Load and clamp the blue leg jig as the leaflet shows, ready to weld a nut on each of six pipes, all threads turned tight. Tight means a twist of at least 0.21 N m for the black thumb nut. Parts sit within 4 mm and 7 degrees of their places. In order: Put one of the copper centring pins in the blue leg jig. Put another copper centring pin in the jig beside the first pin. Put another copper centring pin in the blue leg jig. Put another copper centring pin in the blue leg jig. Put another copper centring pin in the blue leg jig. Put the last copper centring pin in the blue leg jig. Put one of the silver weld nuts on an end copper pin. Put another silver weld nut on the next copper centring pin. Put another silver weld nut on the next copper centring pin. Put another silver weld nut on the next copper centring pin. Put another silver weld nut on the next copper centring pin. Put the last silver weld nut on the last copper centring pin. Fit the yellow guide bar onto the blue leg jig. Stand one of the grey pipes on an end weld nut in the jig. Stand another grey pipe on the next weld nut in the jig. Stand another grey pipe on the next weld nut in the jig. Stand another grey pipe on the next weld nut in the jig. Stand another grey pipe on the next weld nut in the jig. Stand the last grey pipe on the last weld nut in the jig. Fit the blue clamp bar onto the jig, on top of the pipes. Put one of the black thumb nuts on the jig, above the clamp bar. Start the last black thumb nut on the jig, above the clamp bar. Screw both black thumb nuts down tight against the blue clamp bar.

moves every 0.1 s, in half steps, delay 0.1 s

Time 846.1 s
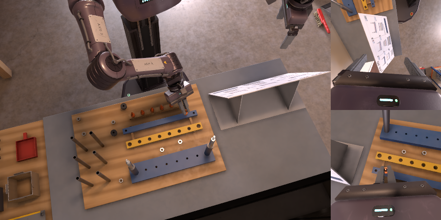C566 R511782364531582452416499446008e447675357 L586690400500600500505500600110e577612475

R523500407e465504491
R523500407e476508496
R524500405
R524500405
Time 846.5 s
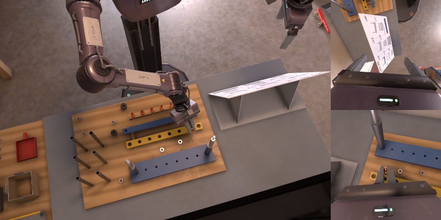C566 R517783342531582452416500445008e439675355 L586689400500600500505500600110e577612475

R523502409
R520510425
R515518444e508534508
R504522470
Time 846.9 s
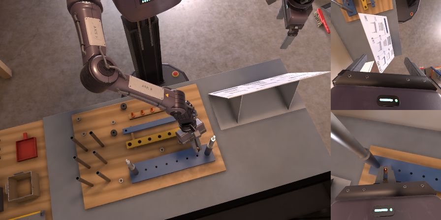C566 R523786322531582452416500445008e441679356 L586690400500600500505500600110e577612475

R498520493
R497510503
hold
hold
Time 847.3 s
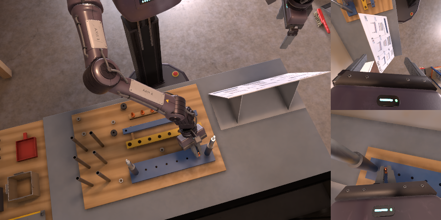C566 R522788321531582452416500445008e442681357 L586689400500600500505500600110e577612475

R498500501
hold
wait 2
R497500503
R497502503
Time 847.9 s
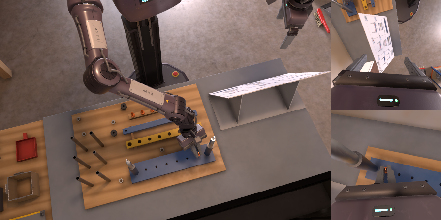C566 R522789321531582452416500445008e442682357 L586690400500600500505500600110e577612475

R497506503
R497508503
R497508503
R498508501
